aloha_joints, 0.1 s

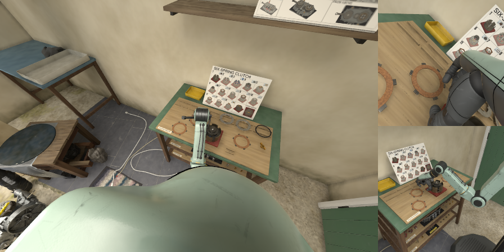R joints -20 12 112 -4 -86 4, 580 186 70, 5 0 -100, 97 24 5, 34, tips 20 18 138, 21 90 133, 8 52 90, -14 48 79. Torso joints 611. Base. Camera 58 20 767, 53 25 -81, 43 -90 0
[-0.343, 0.210, 1.960, -0.066, -1.502, 0.074, 0.30, 0.020, 0.018, 0.138, 0.021, 0.090, 0.133, 0.008, 0.052, 0.090, -0.014, 0.048, 0.079, 0.611, 0.000, 0.000, 0.000]

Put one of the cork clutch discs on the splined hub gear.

[-0.354, 0.191, 1.889, -0.032, -1.391, 0.040, 0.22, 0.022, 0.024, 0.129, 0.023, 0.081, 0.131, 0.008, 0.052, 0.090, -0.014, 0.048, 0.079, 0.611, 0.000, 0.000, 0.000]
